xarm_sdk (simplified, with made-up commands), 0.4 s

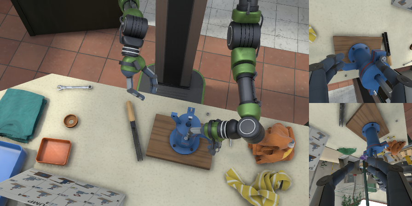R 516 -52 326, 48 53 -71, -74 67 -1, 30, tips 0 -24 146, 12 23 147, -12 23 146. L 613 169 204, -3 -31 -95, -10 -94 31, 73, tips 0 45 145, 12 -46 146, -12 -46 146. Camera 1038 63 1277, -45 -8 -89, -18 98 1
right.set_servo_cartesian([515.9, -51.6, 326.1, -179.6, 45.1, -131.6])
right.set_gripper_position(200)
right.move_thumb(0.0, -24.0, 145.5)
right.move_index(11.5, 22.8, 146.6)
right.move_middle(-11.5, 22.7, 146.4)
left.set_servo_cartesian([612.8, 169.3, 204.0, 161.8, 0.0, -5.9])
left.set_gripper_position(492)
left.move_thumb(0.0, 44.5, 145.4)
left.move_index(11.5, -45.6, 146.3)
left.move_middle(-11.5, -45.5, 146.5)

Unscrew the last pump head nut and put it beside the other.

right.set_servo_cartesian([516.6, -53.0, 325.6, -179.7, 45.2, -131.7])
right.set_gripper_position(203)
right.move_thumb(0.0, -23.7, 145.7)
right.move_index(11.5, 22.5, 146.7)
right.move_middle(-11.5, 23.1, 146.5)
left.set_servo_cartesian([617.7, 155.3, 203.7, 162.0, 0.0, -5.9])
left.set_gripper_position(528)
left.move_thumb(0.0, 49.6, 145.4)
left.move_index(11.5, -45.5, 146.3)
left.move_middle(-11.5, -45.5, 146.6)
